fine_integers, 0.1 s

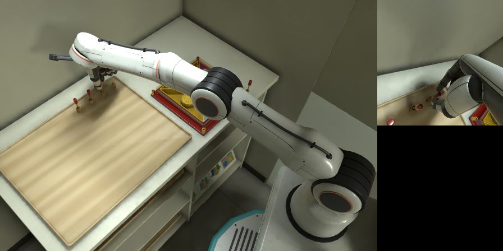R 872 -211 78, 2 6 -100, 32 -95 -5, 7, tips 21 46 176, 22 87 178, 9 61 105, -14 57 94, -30 55 84. Base. Camera 277 496 1044, 19 -55 -81, -92 -38 4
87158,-21130,7761,-30456,-4997,-429,671,2149,4633,17631,2241,8719,17807,889,6148,10511,-1440,5731,9369,-3003,5550,8437,0,0,0

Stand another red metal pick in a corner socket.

87169,-21120,7783,-30457,-4992,-433,161,2149,5033,17631,2241,8219,17808,919,6166,10479,-1447,5737,9352,-2984,5586,8412,0,-2,0
